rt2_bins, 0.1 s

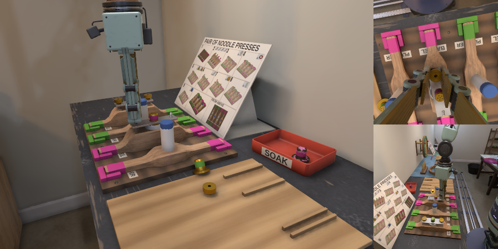R 548 -35 104, 0 0 -100, 31 95 0, 25. Camera 398 -697 329, 38 85 -37, 90 -42 -3

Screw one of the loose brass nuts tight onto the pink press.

0 128 128 127 128 128 128 232
